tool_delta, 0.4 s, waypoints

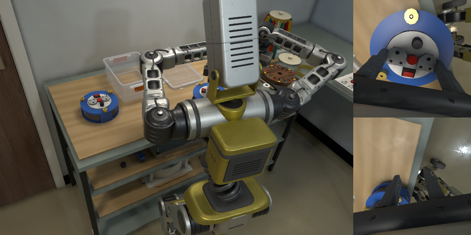R 394 720 1130, 0 100 0, 83 0 -56, 42. L 210 781 1076, 0 100 0, -14 0 -99, 89. Base. Camera 1705, 5 66 75, 100 -7 0

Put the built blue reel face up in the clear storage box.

R500500500 L489498438500500495460 B500500500
